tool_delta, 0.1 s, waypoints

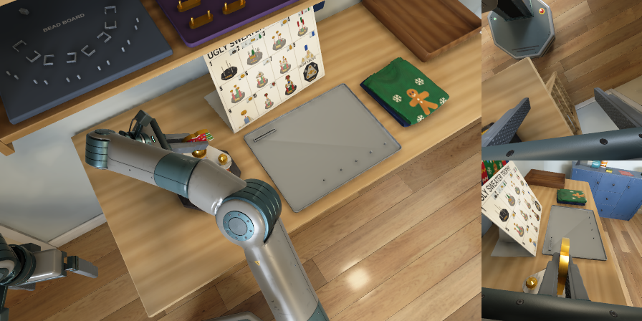R -112 802 428, 70 60 38, 48 0 -88, 11. L -409 813 89, 0 100 0, -98 0 -19, 128. Base. Camera 1054, -1 91 42, 100 1 0

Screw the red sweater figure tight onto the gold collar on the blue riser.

R500500501500500500540 L500500500500500500500 B500500500
